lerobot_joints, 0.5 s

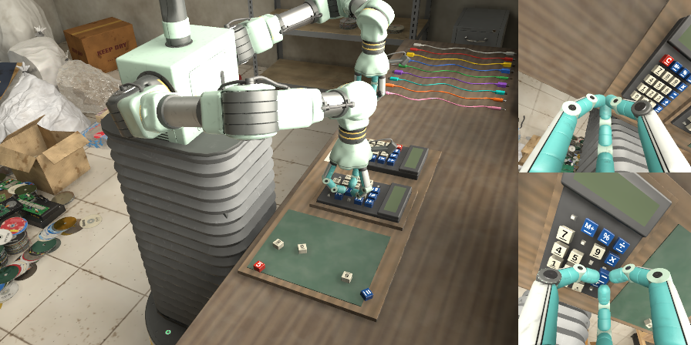R joints 107 15 -112 96 -99 84 -40, 490 -34 58, 0 0 -100, 0 -100 0, 16, tips 0 -17 132, 14 8 133, -14 7 133. L joints 107 61 -97 116 -117 115 -12, 425 315 122, 0 0 -100, 88 -48 -1, 0, tips 0 9 147, 7 -2 146, -7 -2 147. Torso joints 317. Base. Camera 769 -891 744, -43 70 -57, 88 47 -8
{"right_j1.pos": 107.4, "right_j2.pos": 15.1, "right_j3.pos": -112.5, "right_j4.pos": 95.5, "right_j5.pos": -98.5, "right_j6.pos": 84.5, "right_j7.pos": -40.1, "right_grip.pos": 12, "right_thumb_x.pos": 0.0, "right_thumb_y.pos": -16.7, "right_thumb_z.pos": 132.4, "right_index_x.pos": 14.0, "right_index_y.pos": 7.6, "right_index_z.pos": 132.8, "right_middle_x.pos": -14.4, "right_middle_y.pos": 7.4, "right_middle_z.pos": 132.9, "left_j1.pos": 107.2, "left_j2.pos": 60.8, "left_j3.pos": -97.1, "left_j4.pos": 115.6, "left_j5.pos": -117.4, "left_j6.pos": 114.9, "left_j7.pos": -12.0, "left_grip.pos": 0, "left_thumb_x.pos": 0.0, "left_thumb_y.pos": 8.8, "left_thumb_z.pos": 146.6, "left_index_x.pos": 6.5, "left_index_y.pos": -2.4, "left_index_z.pos": 146.5, "left_middle_x.pos": -6.6, "left_middle_y.pos": -2.4, "left_middle_z.pos": 146.6, "t1.pos": 316.9, "forward.pos": 0.0, "left.pos": 0.0, "turn_left.pos": 0.0}

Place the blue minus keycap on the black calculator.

{"right_j1.pos": 106.5, "right_j2.pos": 15.2, "right_j3.pos": -113.0, "right_j4.pos": 96.3, "right_j5.pos": -99.7, "right_j6.pos": 83.3, "right_j7.pos": -39.2, "right_grip.pos": 1, "right_thumb_x.pos": 0.0, "right_thumb_y.pos": -14.1, "right_thumb_z.pos": 131.1, "right_index_x.pos": 8.9, "right_index_y.pos": 4.9, "right_index_z.pos": 129.6, "right_middle_x.pos": -9.4, "right_middle_y.pos": 5.0, "right_middle_z.pos": 129.8, "left_j1.pos": 107.2, "left_j2.pos": 60.8, "left_j3.pos": -97.1, "left_j4.pos": 115.6, "left_j5.pos": -117.4, "left_j6.pos": 114.9, "left_j7.pos": -12.0, "left_grip.pos": 0, "left_thumb_x.pos": 0.0, "left_thumb_y.pos": 5.3, "left_thumb_z.pos": 144.7, "left_index_x.pos": 0.8, "left_index_y.pos": 0.5, "left_index_z.pos": 143.5, "left_middle_x.pos": -2.4, "left_middle_y.pos": 0.6, "left_middle_z.pos": 143.9, "t1.pos": 316.9, "forward.pos": 0.0, "left.pos": -0.1, "turn_left.pos": 0.0}
